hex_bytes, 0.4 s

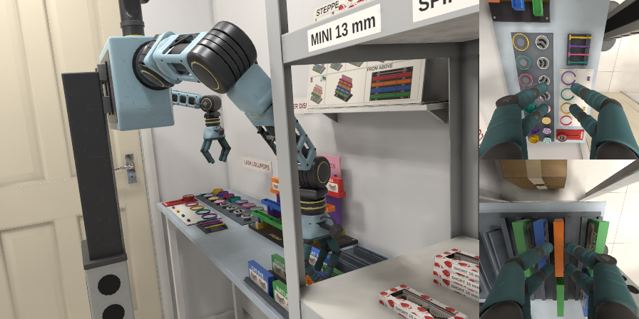R 134 372 783, 0 100 1, -91 1 -41, 17, tips 18 -16 131, 19 17 131, -19 16 131, -19 -17 131. L -111 206 1498, 1 100 0, -91 1 -42, 32, tips 19 24 131, 19 -24 132, -19 -25 132, -19 24 131. Base. Camera 451, -1 14 99, 100 9 0

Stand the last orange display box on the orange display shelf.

7EA7F780A800800800D94800800800800800800800800800800800800800800800800800800B7B800800800800800800800800800800800800800800800
